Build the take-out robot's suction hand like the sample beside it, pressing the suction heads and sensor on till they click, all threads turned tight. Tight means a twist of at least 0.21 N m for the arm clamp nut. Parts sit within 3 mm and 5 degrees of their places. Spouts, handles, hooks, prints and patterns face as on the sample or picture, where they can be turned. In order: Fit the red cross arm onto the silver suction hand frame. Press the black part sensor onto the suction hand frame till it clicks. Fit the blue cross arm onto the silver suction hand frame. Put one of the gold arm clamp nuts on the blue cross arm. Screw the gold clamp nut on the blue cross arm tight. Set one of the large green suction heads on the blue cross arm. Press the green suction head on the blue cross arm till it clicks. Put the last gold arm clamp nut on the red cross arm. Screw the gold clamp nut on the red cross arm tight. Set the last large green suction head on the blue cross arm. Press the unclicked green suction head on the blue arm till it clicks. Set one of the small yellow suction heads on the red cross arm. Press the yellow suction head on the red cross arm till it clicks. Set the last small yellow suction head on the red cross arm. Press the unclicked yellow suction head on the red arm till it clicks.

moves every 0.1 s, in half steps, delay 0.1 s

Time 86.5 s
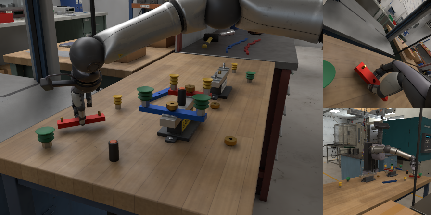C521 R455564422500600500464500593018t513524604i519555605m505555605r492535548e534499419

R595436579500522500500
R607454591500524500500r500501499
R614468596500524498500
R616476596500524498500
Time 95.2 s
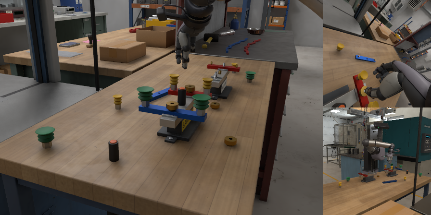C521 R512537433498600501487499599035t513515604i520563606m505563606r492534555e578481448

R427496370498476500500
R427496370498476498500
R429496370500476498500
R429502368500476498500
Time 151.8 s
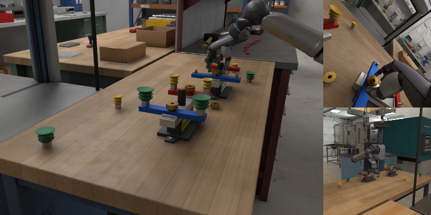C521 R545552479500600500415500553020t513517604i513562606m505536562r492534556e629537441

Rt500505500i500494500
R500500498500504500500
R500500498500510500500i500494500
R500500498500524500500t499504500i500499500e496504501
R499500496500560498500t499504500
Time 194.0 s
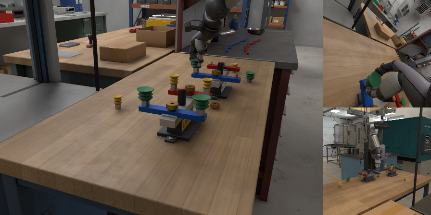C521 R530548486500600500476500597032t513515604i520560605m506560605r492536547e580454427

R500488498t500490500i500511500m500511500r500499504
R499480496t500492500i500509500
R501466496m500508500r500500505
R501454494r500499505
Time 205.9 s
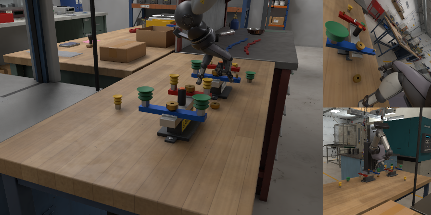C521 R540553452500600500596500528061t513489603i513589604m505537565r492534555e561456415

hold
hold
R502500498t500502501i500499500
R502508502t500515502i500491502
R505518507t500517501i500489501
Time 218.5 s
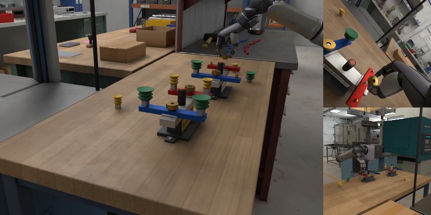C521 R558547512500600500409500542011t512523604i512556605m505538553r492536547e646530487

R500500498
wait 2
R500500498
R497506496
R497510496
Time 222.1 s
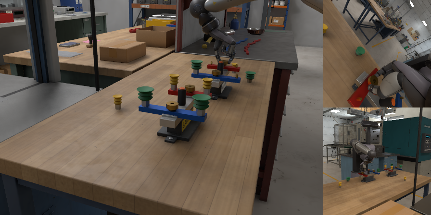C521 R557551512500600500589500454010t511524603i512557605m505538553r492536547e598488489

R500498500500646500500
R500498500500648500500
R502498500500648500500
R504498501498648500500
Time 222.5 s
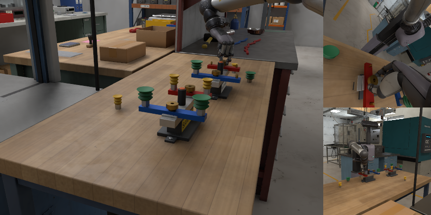C521 R557551512500600501519501402010t513524603i512557605m505538553r492536547e607491492

R504500499498646500500e651570517
R501502496498646502500t503516495
R497502494498646502500e645676491
R495500493501646504500
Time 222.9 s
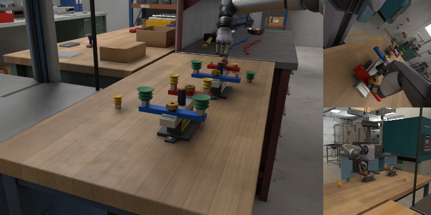C521 R558552512502600500443501418010t512525603i512558605m505538553r492536547e630507494

R497498496501650504500e594650459
R500496500503646504500
R500496502503608506500
hold
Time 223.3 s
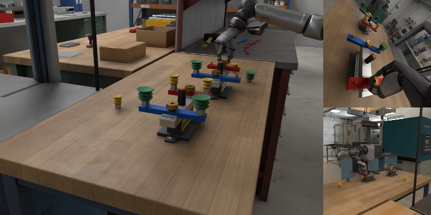C521 R558552512502600499404501473010t512524604i512556605m505538553r492536547e644526489

R500498500503528504500
R500498500
hold
hold
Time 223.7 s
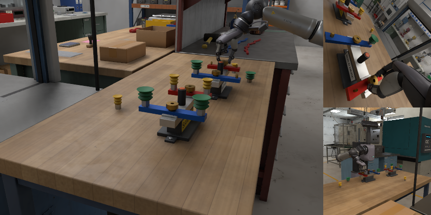C521 R558551512500600499400500491010t513524604i513556605m505538553r492536547e645528488

hold
R500498500502496500500t501513496i502486496
R500500500502494500500t501505499i501495499
R500498500502488500500t500499500i500501500
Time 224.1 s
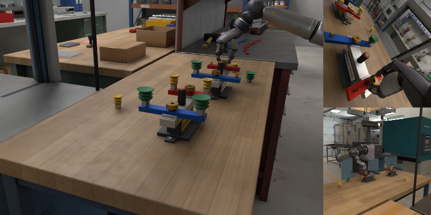C521 R558551512500600500400500490011t514524604i512557605m505538553r492536547e645528488

R500498498500476502500t500498500i500502500
R500500498500440500500t500496500i500503500
R498500498500402500500t500496500i500503500
R498500498500372500500
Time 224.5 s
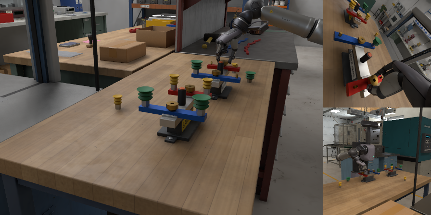C521 R558552512501600500407501464016t514520604i512561605m505538553r492536547e642524490

R498496500500360502500
R501494504500356502500t499498500m500499504r500499503
R498492502501356504500m500499506r500498505
R494492501499354504500t499498501m500499506r500498506
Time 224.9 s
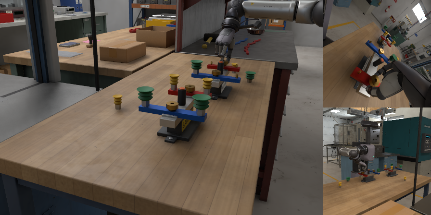C521 R558552513502600501459501409019t513518604i512563605m505537556r492535549e626502495

R491494497499352504500m500500505r500499505
R491496493496352503500i500499500
R493498493498352500500m500500501
R495498493498352498500
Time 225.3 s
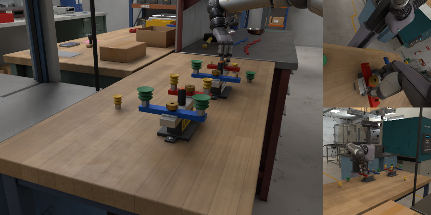C521 R557552513500600501537501407020t513517605i512562605m505536561r492534554e605493492

R497498494498352498500
R499498494498352498500m500500501r500500501
R499498496500352500500
R499496496500352500500
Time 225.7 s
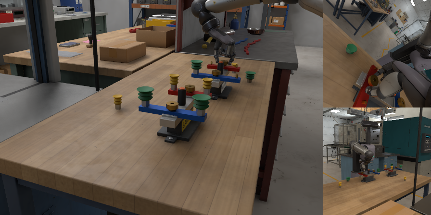C521 R557552512500600500593500463020t513517605i512562605m505536561r492534555e599490490

R499496496500352500500m500500501
R501496496500352500500
R501498496500354500500
R501498496500354500500
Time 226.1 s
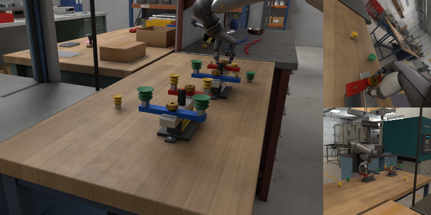C521 R557552512500600500591501542020t513517605i512562605m505536562r492534555e607486490

R501498496500356500500
R499498496502372500500
R499498494502390500500
R499498494502404500500
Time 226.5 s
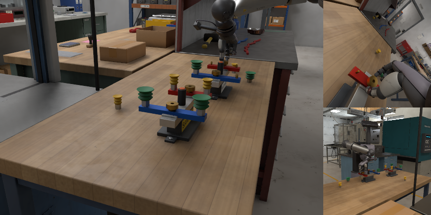C521 R558552512500600499540501592020t513517605i512562605m505536562r492534555e623492493

R495500493502410500500e578666505
R495500493500412500500e565688491
R495500495500412500500e557664478
R502500500502408500500e561620467
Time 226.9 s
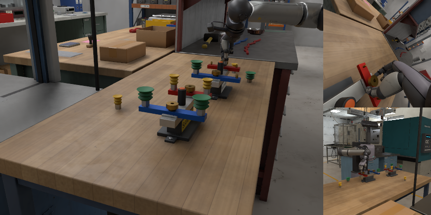C521 R556552511500600498485502599020t513517605i512562605m505536562r492534555e634518493

R507498503504392499500e570590460
R509498503504374499500
R507496503502362502500
R505496503502370502500
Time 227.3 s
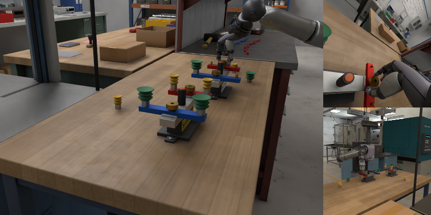C521 R557552511501600498433502574020t513517605i512562605m505536562r492534555e644531487

R503496504505408503500
R500496502
R498498500502478502500
hold
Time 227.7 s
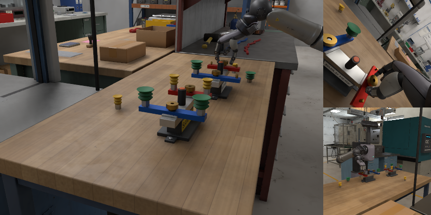C521 R558551512500600500409500542020t513517605i512562605m505536562r492534555e647533485

R500500498
hold
hold
R499498496500502500500t500506500i500494500
R499498496500506500500
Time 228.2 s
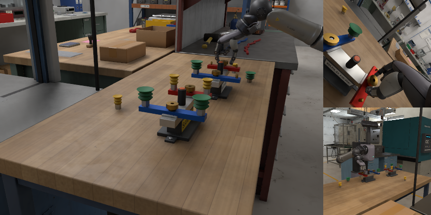C521 R558551512500600500409500542018t513517605i512561606m505536562r492534555e647534485

R499498496500512500500t500506500i500494500
R499500496500524500500t500502499i501497499
R499500496500560498500t500507498i501491498m500500499
R499500496500598498500t501513496i502485496m500500498r500500498
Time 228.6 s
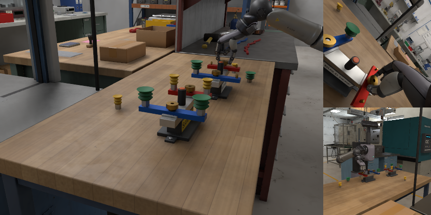C521 R558552512500600499419501559011t512523604i513559605m505536562r492534555e647533485

R497498496500626500500t502517495i503480494m500500497
R497498496502640502500t503517495i503479493m500500497r500500497
R497498496502646502500i503479493m500500497
R500498498504648499500m500500497r500500498
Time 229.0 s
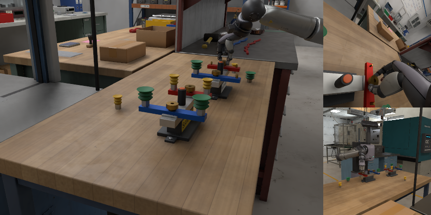C521 R557552512500600498470502596009t511525604i513558605m505536558r492534552e639521492

R500496498504650499500r500500498
R500496500504650497500m500500497r500500498
R500496498504650497500
R500498498502650498500t504517494m500500498r500501498e373404479
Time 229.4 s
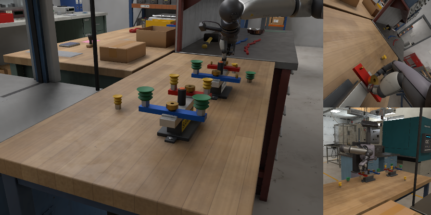C521 R557552512500600499549501587010t512524604i514557605m505536555r492534550e621497494

R497498496502648498500e379414466
R498498498502648498500t503518494i502481494m500501498r500501498e385422457
R498496498504648499500e402450462
R498496498504648499500
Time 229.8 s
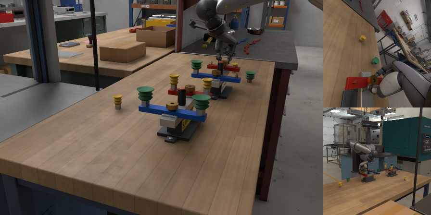C521 R557552512501600499599500514010t513523604i513556605m505537553r492535548e602484489

R498496498502648502500
R498498498500648502500m500501500r500501499
R500498498500648500500
R500498498500648500500
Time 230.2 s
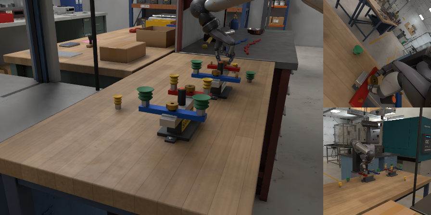C521 R557552512500600500584500446011t513524604i513557605m505538553r492536547e597487488

R500498500500646500500
R500498500500646500500t503516495i502483494
R502498500498648500500t503518494i502481493
R502498500498648500500
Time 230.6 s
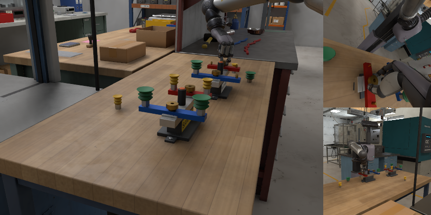C521 R557552512500600501519501402011t513524604i512557605m505538553r492536547e607491492

R504498497498648500500e656578520
R501500494498646500500
R497500492498646502500t504515495i504479493e645682493
R495500493499648504500
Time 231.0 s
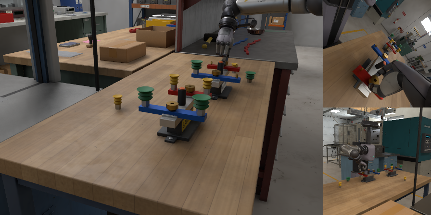C521 R558552512501600500437501422011t513523604i513556605m505538553r492536547e631507494

R497496496500652502500
R502494502502650502500t504520494i502484495
R502494502503610504500
hold
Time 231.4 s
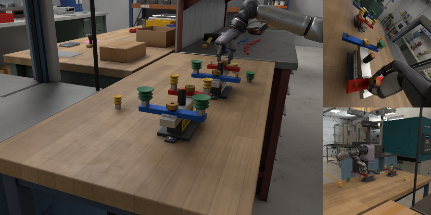C521 R558552512501600499401501484011t513523604i513556605m505538553r492536547e644527489

hold
Rt503516495i502483495
Rt502514496i502485495
Rt501508498i501491498
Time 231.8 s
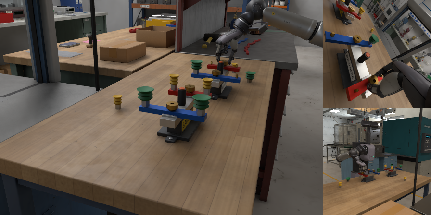C521 R558552512500600499400500491011t514524604i512557605m505538553r492536547e645529488

Rt501505499i501494499
Rt500502500i500498500
R500498498500496500500t500499500i500501500
R500498498500490500500t500498500i500501500
R500498498500476500500t500497500i500503500
R500500498502440498500t500496500i500503500
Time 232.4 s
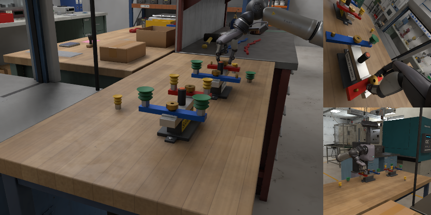C521 R558552512500600500401500486015t514521604i512560606m505538553r492536547e645528488

R500500498502402498500t499496500i500503500m500499504r500499504
R498500500500374500500m500498506r500498505
R498496500498360502500m500498506r500498506
R501494504498356502500t499499500m500500505r500499505
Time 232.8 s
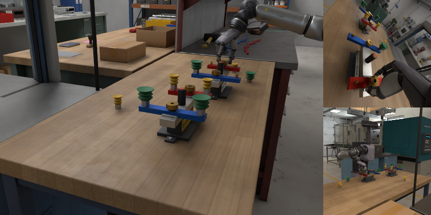C521 R558553512502600500420501440019t514518604i512562606m505537557r492534551e636515493

R498492502501354504500t499499500m500500504
R496492501499354504500r500500502
R491494495499352504500
R491496493498352502500r500500501
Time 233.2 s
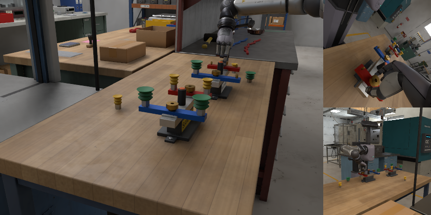C521 R558552513501600501487501401020t513517604i512563606m505536562r492534555e614496494

R491498493498352500500
R495498495498352498500
R497498494498352498500
R499498494498352498500
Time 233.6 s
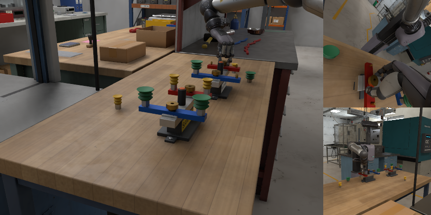C521 R557552512500600501563501423020t513517604i512563606m505536562r492534555e600492490

R499498496500352498500
R499496496500352500500
R499496496500354500500
R501496496500354500500
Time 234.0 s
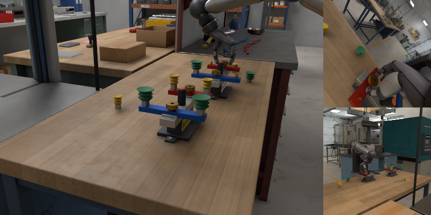C521 R557552512500600500600500503020t513517604i512563606m505536562r492534555e601488490

R501498496500354500500
R501498496500352500500
R501498496500356500500
R499498494502372500500
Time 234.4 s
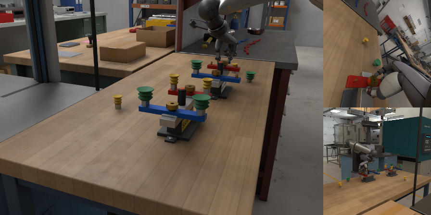C521 R558552512500600499568501574020t513517604i512563606m505536562r492534555e614488492

R499498494502390500500
R499498494502404500500
R495500495500410500500e582662506
R495500493500412500500e565688491
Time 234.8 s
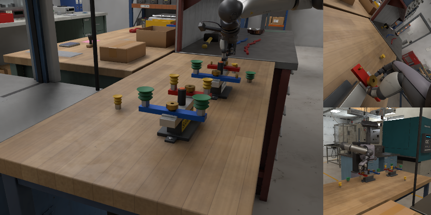C521 R558552512500600499522501597020t513517604i512563606m505536562r492534555e630503494

R497500494502412500500e559664478
R502500500502408500500e561620467
R506498501502392500500e570590460
R509498503502374500500
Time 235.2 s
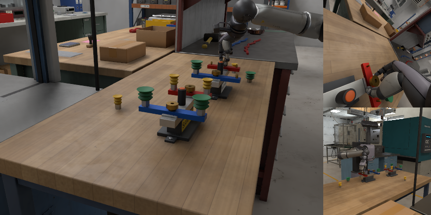C521 R557552511500600498472501596020t513517604i512563606m505536562r492534555e639526491

R507498505504362501500
R505496505505370503500
R501496504505408503500
hold
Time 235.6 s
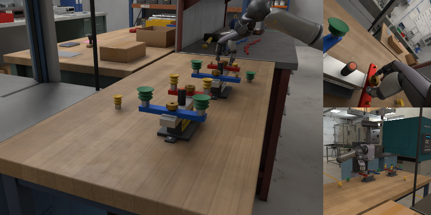C521 R558552512500600499416501555020t513517604i512563606m505536562r492534555e647533485

hold
hold
hold
hold
